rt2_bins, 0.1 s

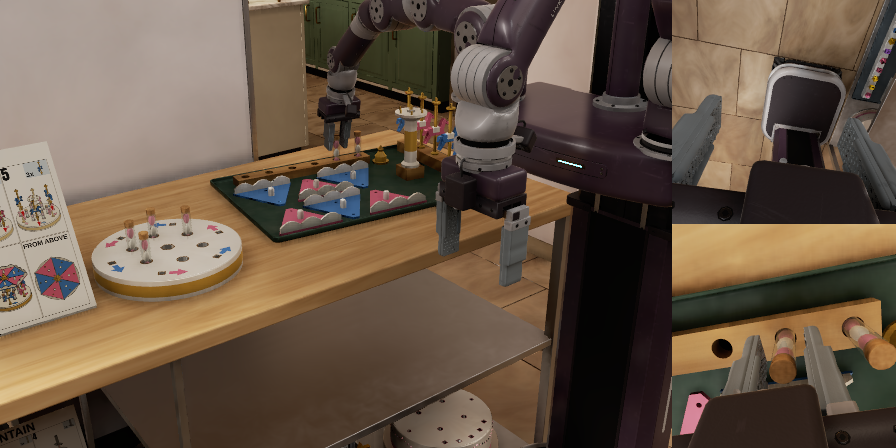R -20 -777 867, -2 -20 -98, -99 14 -1, 32. L 439 167 1043, 0 0 -100, 0 -100 0, 94. Base. Camera 1074 770 1466, -53 -75 -40, -81 58 -2

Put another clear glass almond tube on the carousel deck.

0 128 128 128 128 128 128 231 128 128 128 128 128 128 0 128 128 128
